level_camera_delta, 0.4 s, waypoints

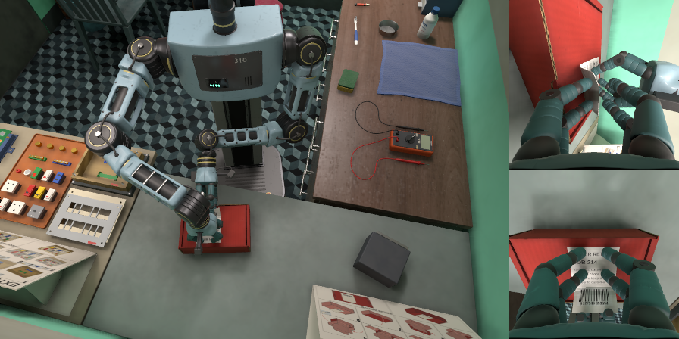R -173 949 288, 0 100 -1, -100 0 -2, 20, tips 19 -19 131, 19 18 131, -19 18 131, -19 -18 131. L -175 933 361, 1 41 -91, 0 -91 -41, 21, tips 18 27 131, 19 -10 130, -19 -9 130, -19 21 132. Base. Camera 1834, -3 88 47, 100 3 0

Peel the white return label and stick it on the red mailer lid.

R499509500500500500502i500501501m500502501r500496501 L499497496500510477495t500500500i500505498m500500500r500507500 B500500500
